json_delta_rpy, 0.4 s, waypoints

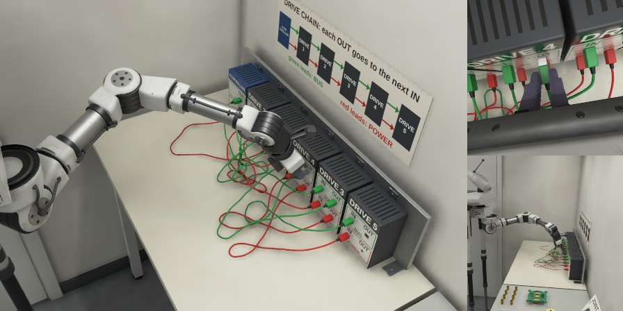R 913 -36 116, 49 3 -87, 5 -100 0, 14. Base. Camera 337 -820 1053, 32 66 -68, 90 -43 1

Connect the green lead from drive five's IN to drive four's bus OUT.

{"arm": {"position": {"x": 15.0, "y": 0.3, "z": -0.8}, "rotation": {"roll": -0.1, "pitch": -0.2, "yaw": -0.1}, "grip": 0.00}}
